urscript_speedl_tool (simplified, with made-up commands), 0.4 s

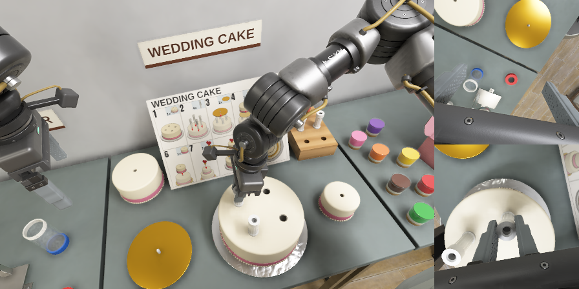R 8 541 316, -20 98 -2, -13 -1 99, 24. L -313 350 252, 0 100 0, 45 0 -89, 110. Base. Camera 704, -6 75 66, 100 8 0

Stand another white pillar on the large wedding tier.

right: speedl(in_tool([0.005, -0.002, -0.024, 0.00, 0.00, 0.00]), a=5)
right: rq_move(159)
left: speedl(in_tool([0.000, 0.000, 0.000, 0.00, 0.00, 0.00]), a=5)
left: rq_move(0)
set_base([0.000, 0.000, 0.000])
